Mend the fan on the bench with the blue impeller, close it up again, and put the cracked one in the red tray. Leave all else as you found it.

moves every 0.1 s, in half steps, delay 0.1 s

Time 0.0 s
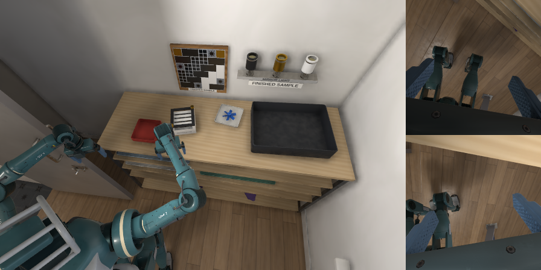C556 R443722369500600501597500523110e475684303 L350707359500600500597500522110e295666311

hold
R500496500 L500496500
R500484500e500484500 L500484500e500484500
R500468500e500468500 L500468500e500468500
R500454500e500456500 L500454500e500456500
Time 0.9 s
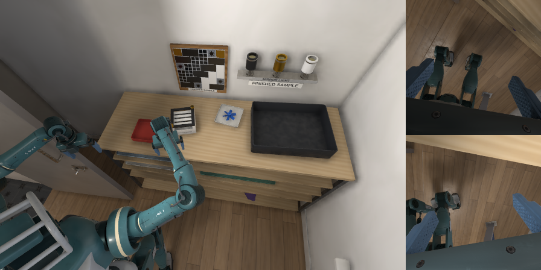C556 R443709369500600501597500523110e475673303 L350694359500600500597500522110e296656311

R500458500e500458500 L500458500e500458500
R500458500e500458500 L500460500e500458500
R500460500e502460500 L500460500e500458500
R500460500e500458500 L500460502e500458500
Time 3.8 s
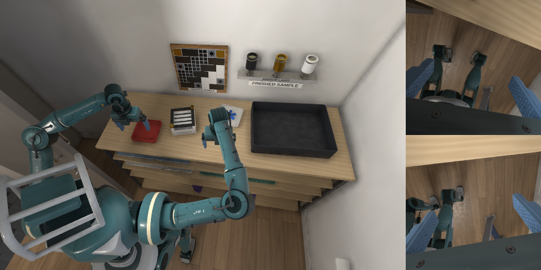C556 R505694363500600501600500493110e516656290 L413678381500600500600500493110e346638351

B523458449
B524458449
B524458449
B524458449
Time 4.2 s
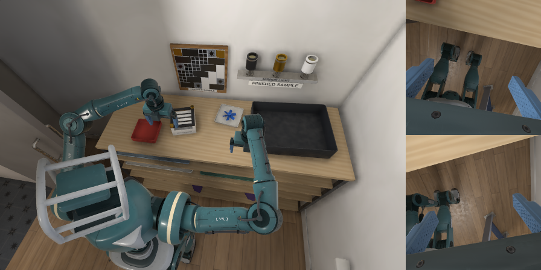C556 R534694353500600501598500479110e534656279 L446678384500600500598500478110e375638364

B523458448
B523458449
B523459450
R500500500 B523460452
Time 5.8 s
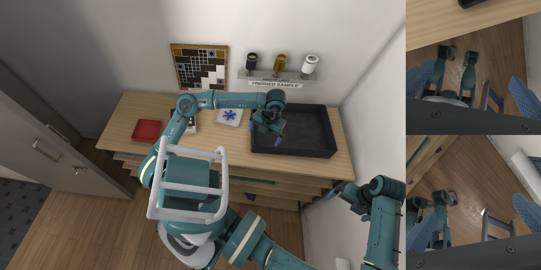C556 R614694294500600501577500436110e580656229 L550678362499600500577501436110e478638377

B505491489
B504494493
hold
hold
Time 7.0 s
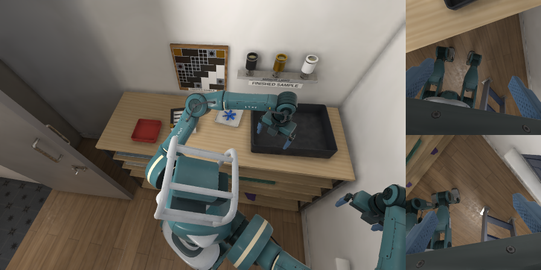C556 R619694288500600501575500433110e582656224 L556678360500600500574500433110e485637377

L432498572500496500460
L418504586500496500460e413496561
L415512590500496500460e410502559
L415520588500496500460e410512555
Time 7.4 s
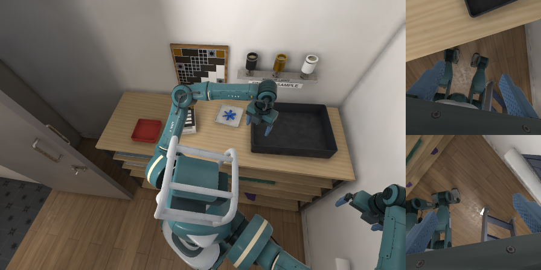C556 R619694288500600501575500433110e582656224 L542678375500600500576500435075e471637388

L417530588500498502464e413522553
L417536588500498502500e414528547
L418538586500496502500e415532541
L418540586e417536538
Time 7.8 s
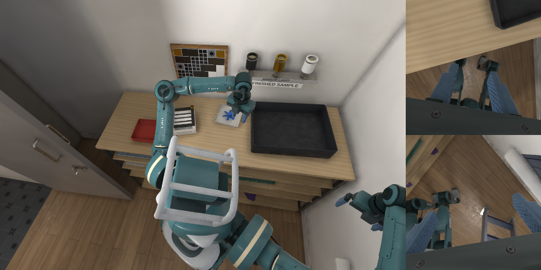C556 R619694288500600501575500433110e582656224 L524684394500600500577500436039e453640399

L420542587500496500500e420540532
L420546585e423542526
L420546585502496500500e426544521
L420546585e430546517
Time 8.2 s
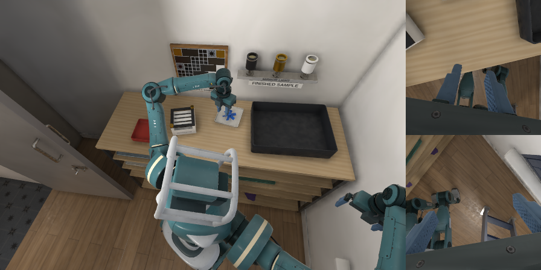C556 R619694288500600501575500433110e582656224 L508693412500600500579499438035e435649406

L420548583500496502500e435548512
L420550583e440546507
L420550585
L420550583502498500500
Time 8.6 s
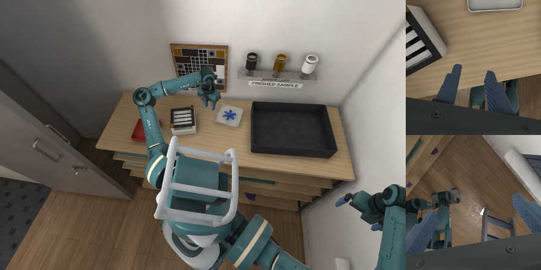C556 R619694288500600501575500433110e582656224 L491703429500600499580500440035e421659408

L420550583502496500500
L422552583
L422554583500496502500e470532497
L425556579e476530498
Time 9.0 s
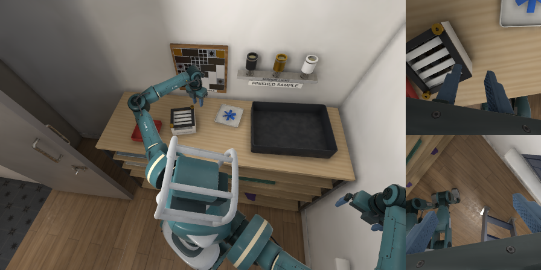C556 R619694288500600501575500433110e582656224 L475714447500600500581500441035e412669409

L428556574502496500500e480536501
L442556560
L461548540
L483528520
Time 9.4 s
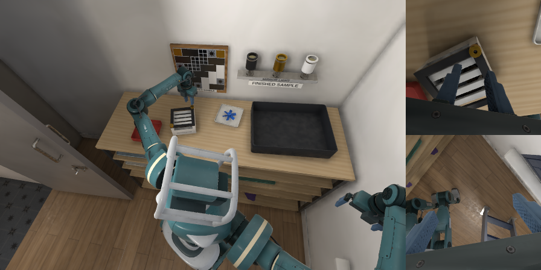C556 R618694288500600501575500433110e582656224 L462726461500600500582500443035e407675409

hold
hold
hold
hold
L502524500
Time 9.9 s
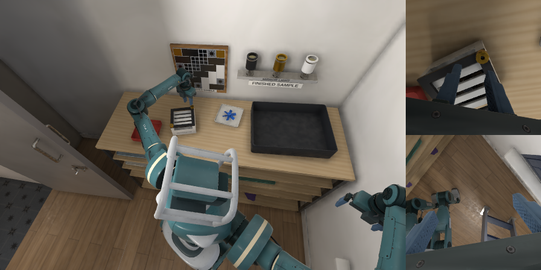C556 R619694288500600501575500433110e582656224 L460728462500600500582500443035e407677409

L506544501
L517542505e513516510
L527526506e522510514
L522522503
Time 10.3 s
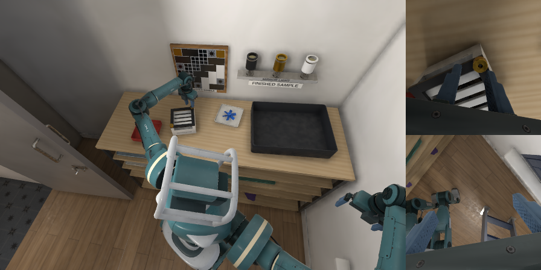C556 R618694288500600501575500433110e582656224 L463735463500600500582500443035e408679410

L510526502
L502520500
L500510500500500500465
L500504500
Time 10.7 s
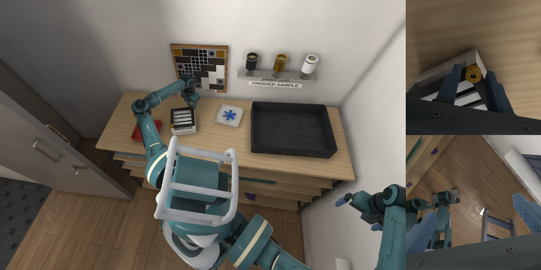C556 R618694288500600501575500433110e582656224 L465739463500600500582500443035e410680411

hold
hold
hold
hold
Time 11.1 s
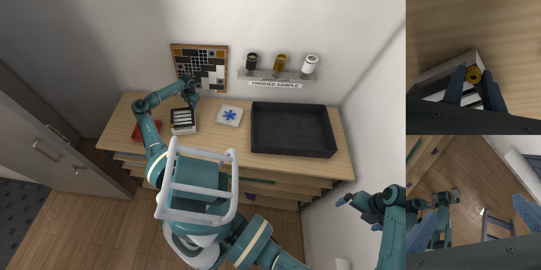C556 R619694288500600501575500433110e582656224 L465739463500600500582500443023e410680411

hold
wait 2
L500502500500496500500
L500504500500486500500
L500504500500458500500
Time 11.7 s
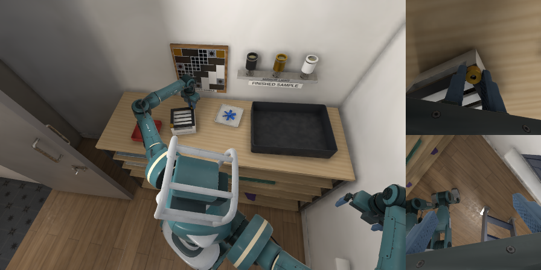C556 R619694288500600501575500433110e582656224 L465739463500600500583500445022e410680411

L500504500500436500500
L500504500500450500500
L500502500500478500500
hold
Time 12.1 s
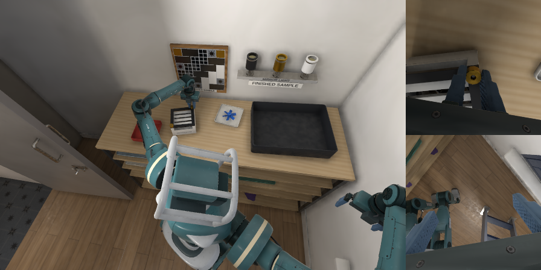C556 R619694288500600501575500433110e582656224 L465740463500600500597500474021e410680412

hold
L500502500500454500500
L500500500500406500500
L500500500500384500500e500492498
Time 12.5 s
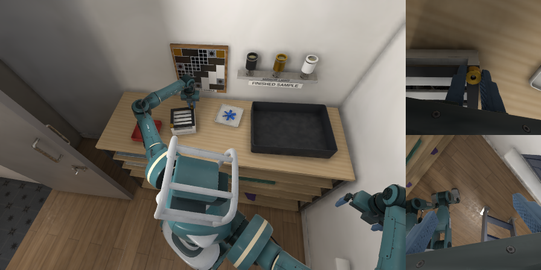C556 R619694288500600501575500433110e582656224 L465740463500600500600500496021e410680412

L500500500500384500500
L500500500500384500500
L500500500500384500500
L500500500500384500500e500492498
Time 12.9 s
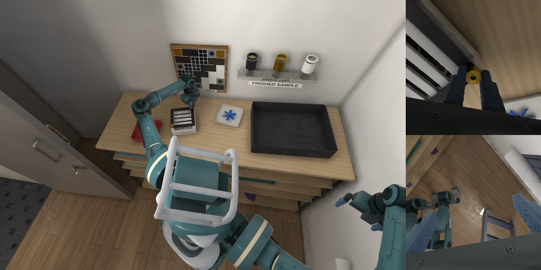C556 R619694288500600501575500433110e582656224 L465740463500600500571500571021e411680411

L500500500500384500500
L500500500500384500500
L500500500500384500500
L500500500500382500500
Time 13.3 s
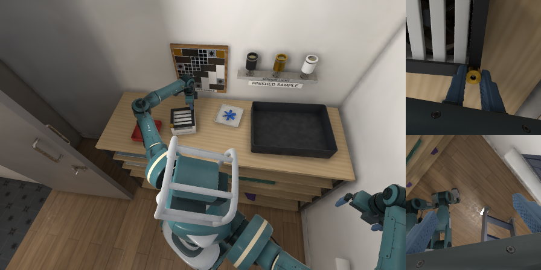C556 R619694288500600501575500433110e582656224 L465739463500600500496500600021e411679411

L500500500500382500500
L500500500500384500500
L500500500500384500500
L500500500500382500500
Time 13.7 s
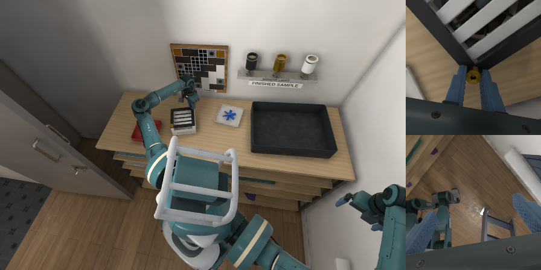C556 R619694288500600501575500433110e582656224 L465739463500600500423501564021e411679411

L500500500500382502500
L500500500500384502500
L500500500500384502500
L500500500502384500500e500496500
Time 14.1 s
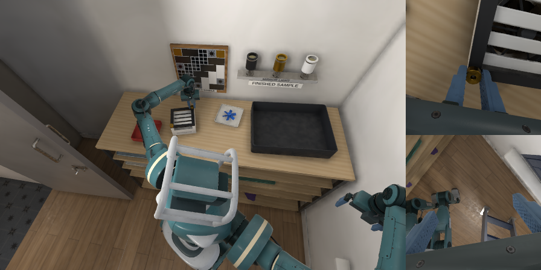C556 R619694288500600501575500433110e582656224 L465739463500600499401500486021e410679411

L500500500502382502500
L500500500500382502500
L500500500500384500500
L500500500500384500500
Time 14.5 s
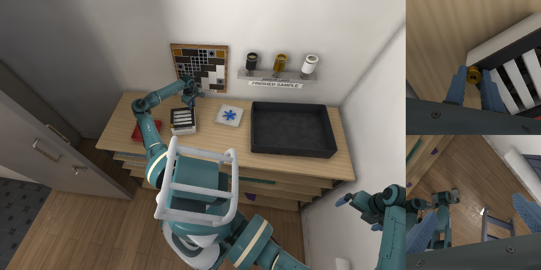C556 R619694288500600501575500433110e582656224 L465739463500600500444500417020e411679411

L500500500500384500500
L500500500500384500500
L500500500500390500500
L500500500500428500500
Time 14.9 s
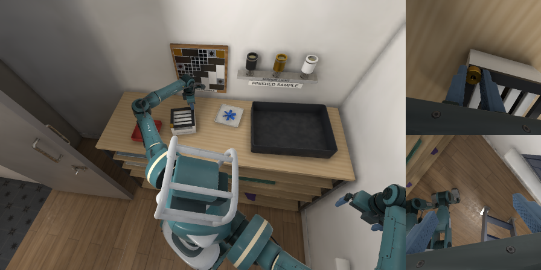C556 R619694288500600501575500433110e582656224 L465739463500600500523500403020e411679411

hold
hold
L500500500500500500500
L500500500500500500511
hold
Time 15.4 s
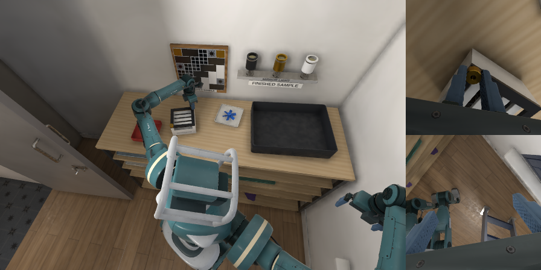C556 R619694288500600501575500433110e582656224 L465739463500600500543500410020e411679411

hold
hold
L500500500500508500500
L500500500500548500500
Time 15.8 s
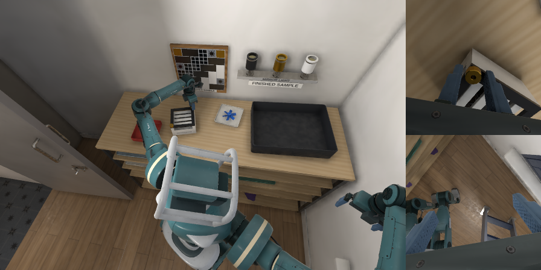C556 R619694288500600501575500433110e582656224 L465739463500600500543500410031e411679411

L500498500500594500500
L500498500500620500500
L498500500500624500500e500498500
L498500500500624500500
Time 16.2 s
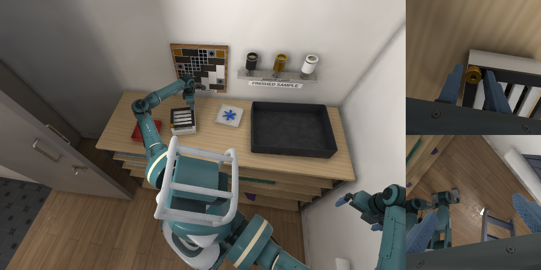C556 R619694288500600501575500433110e582656224 L465739463500600500489500401031e410680411

L500498500500624500500
L500500500500624500500
L500502500500624500500
L500500500500624500500e500500500
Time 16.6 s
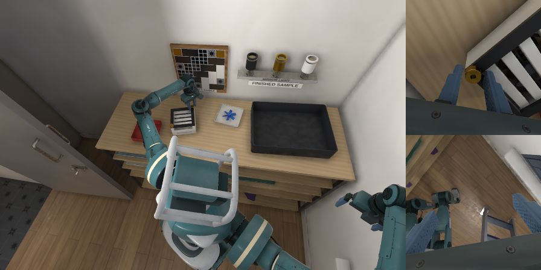C556 R619694288500600501575500433110e582656224 L465739463500600500416500445031e410681411

L500500500500624500500
L500500500500624500500
L500500500500624500500
L500500500500624500500e504498503
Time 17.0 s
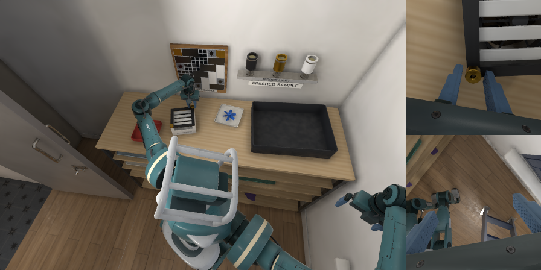C556 R619694288500600501575500433110e582656224 L465739463500600500405500530031e410681411

L500500500500624500500
L502500500500624500500
L500500500500624500500
L500500500500624500500
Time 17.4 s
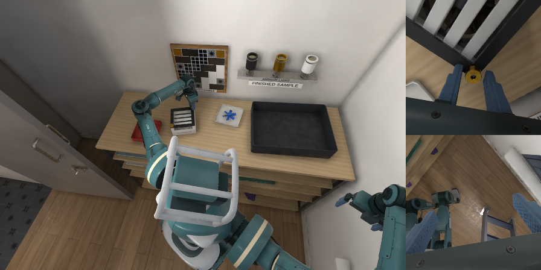C556 R619694288500600501575500433110e582656224 L465739463500600500463500593031e410681412

L498500500500624500500e500498500
L500500500498624500500
L502498500500624500500
L500500500500624500500
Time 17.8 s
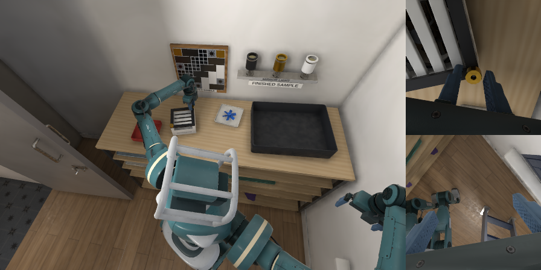C556 R619694288500600501575500433110e582656224 L465739463500600500548500588031e410682412

L498500500500624500500
L500500500500624500500e500498500
L500500500500626500500
L500500500500624500500
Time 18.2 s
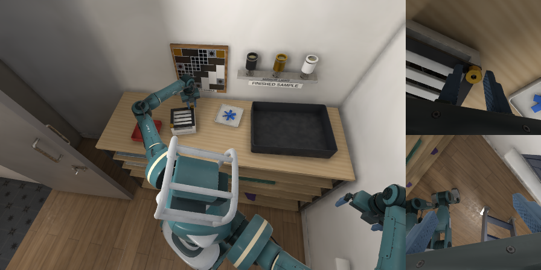C556 R619694288500600501575500433110e582656224 L465739463500600500598500518031e410683412

L500502500500616500469
L500500500500574500500
L500500500500530502500
hold
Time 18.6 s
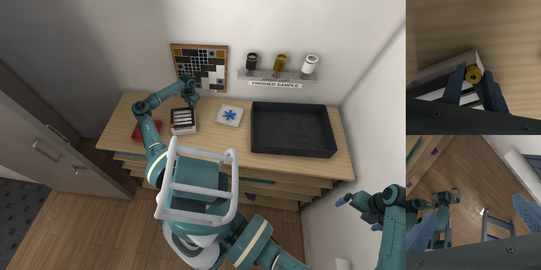C556 R619694288500600501575500433110e582656224 L465739463500600500584500445023e410683412

L500500500500492500500
L500500500500450500500
L500500500500406500500e502492500
L500502500500382500500
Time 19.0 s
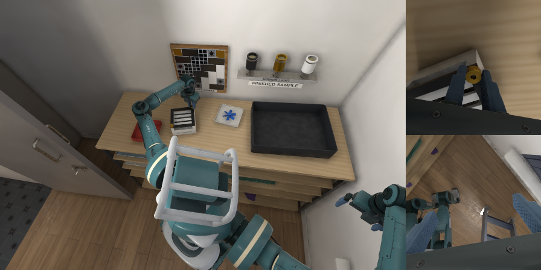C556 R619694288500600501575500433110e582656224 L465739463500600500589500455022e410683412

L500502500500376500500
L500502500500376500500
L500502500500376500500
L500502500500376500500e502494500
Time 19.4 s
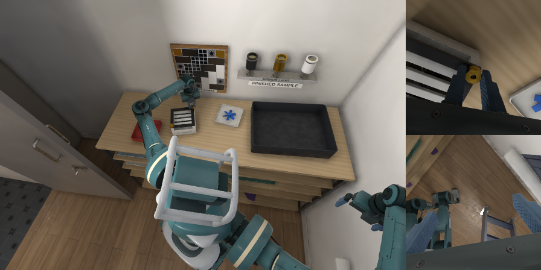C556 R619694288500600501575500433110e582656224 L465739463500600500592500538022e410683412

L500502500500376500500
L500502500500376500500
L500502500500376500500
L500502500500376500500e502492500
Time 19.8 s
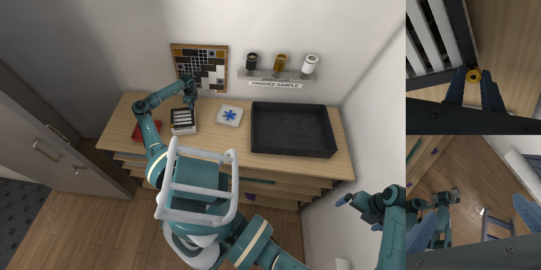C556 R619694288500600501575500433110e582656224 L465739463500600500529500596022e410682412

L500502500500374502500
L500502500500376502500
L500502500500376500500
L500502500500376500500
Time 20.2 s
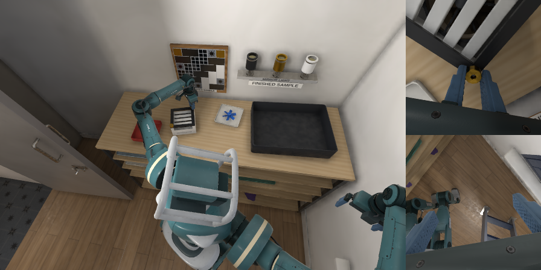C556 R619694288500600501575500433110e582656224 L465739463500600500444500583022e410681412

L500502500500376500500
L500502500500376500500e498494498
L500502500500376500500
L500502500500374502500
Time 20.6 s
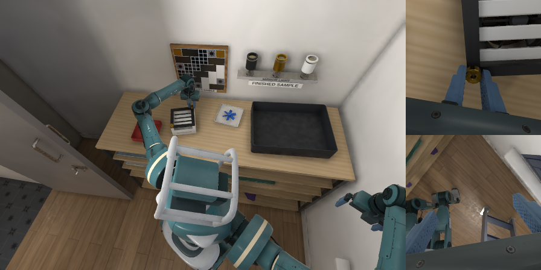C556 R619694288500600501575500433110e582656224 L465739463500600500400500509022e410681412

L500502500500374502500
L500502500500376500500
L500502500500376500500e498494498
L500502500500376500500
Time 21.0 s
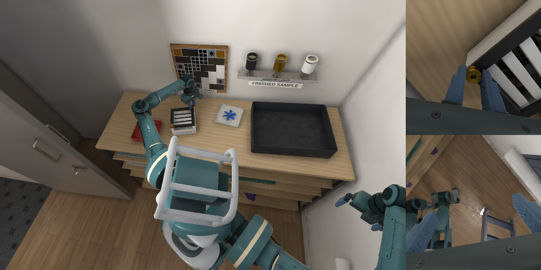C556 R619694288500600501575500433110e582656224 L465739463500600500430500429022e410681411

L500502500500376500500
L500502500500376500500
L500502500500384502500e504494501
L500502500500424502500
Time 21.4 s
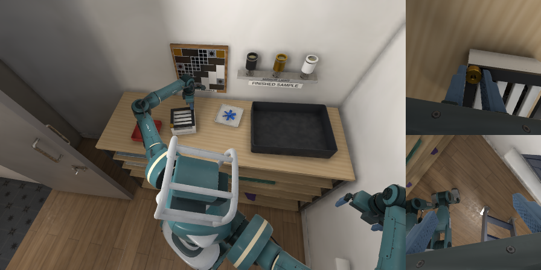C556 R619694288500600501575500433110e582656224 L465739463500600500511500401022e410680411

L500502500500470500500
hold
hold
L500502500500500500510
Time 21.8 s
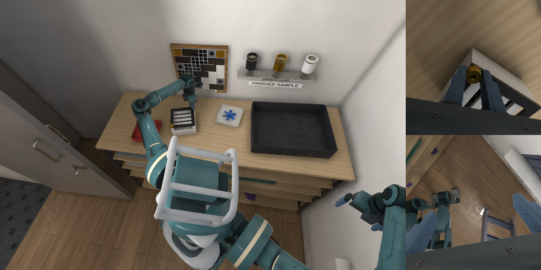C556 R619694288500600501575500433110e582656224 L465739463500600500543500410022e411679411

hold
hold
hold
L500498500500528500500
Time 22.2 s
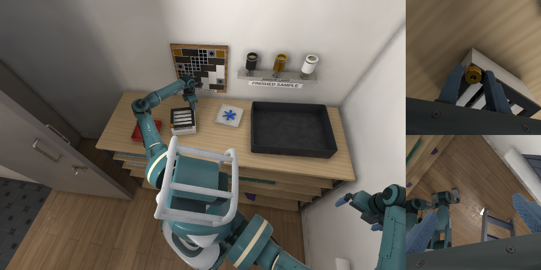C556 R619694288500600501575500433110e582656224 L465739463500600500543500410032e411679411

L500498500500574500500
L500498500500610500500
L500498500500622500500
L500500500500624500500e500498500
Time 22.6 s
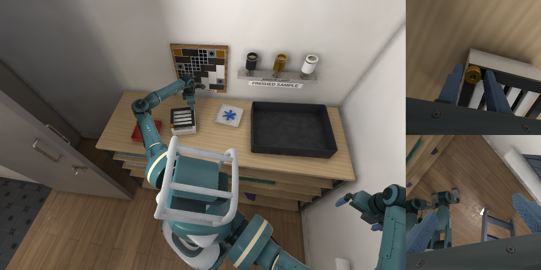C556 R619694288500600501575500433110e582656224 L465739463500600500500500400032e410680411

L500500500500624500500
L502498500500624500500
L500500500500624500500
L500500500500624500500
